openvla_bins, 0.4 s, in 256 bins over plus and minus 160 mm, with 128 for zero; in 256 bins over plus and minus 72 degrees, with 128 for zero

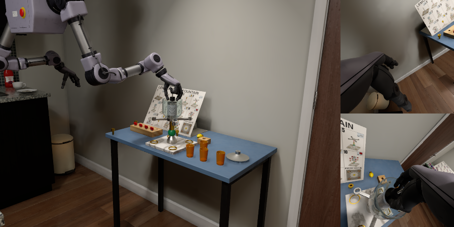R 12 -84 1549, -1 97 23, 100 2 -4, 35, tips 15 22 124, 23 72 125, 5 72 125, -11 40 66, -27 37 59. L -672 -185 1930, -1 97 24, -65 17 -74, 96, tips 15 12 123, 26 -105 124, 5 -106 125, -16 -106 122, -40 -102 103. Base. Camera 562, 1 -97 -24

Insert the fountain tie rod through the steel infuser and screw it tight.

127 127 128 129 54 110 92 128 128 128 128 128 128 128 128 128 128 128 128 128 128 128 128 128 128 128 128 128 255 128 128 128 128 128 128 128 128 128 128 128 128 128 128 128 128 128 128
